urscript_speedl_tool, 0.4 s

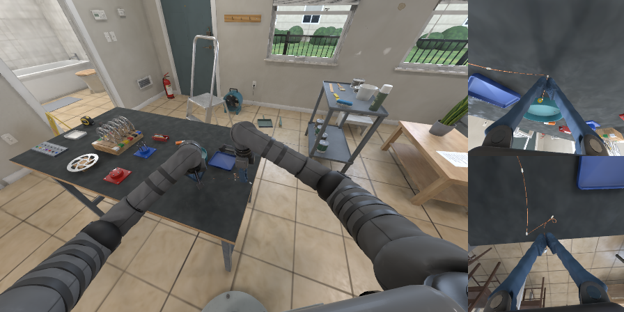R 45 564 463, 5 100 -1, 24 0 97, 0. L -182 598 496, -10 93 34, -96 -1 -27, 0. Camera 633, 0 67 74, 100 0 0

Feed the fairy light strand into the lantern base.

speedl(in_tool([0.009, 0.010, 0.000, 0.00, -0.01, 0.01]), a=5) # right
rq_move(255) # right
speedl(in_tool([-0.008, -0.001, 0.018, -0.01, -0.04, 0.02]), a=5) # left
rq_move(254) # left
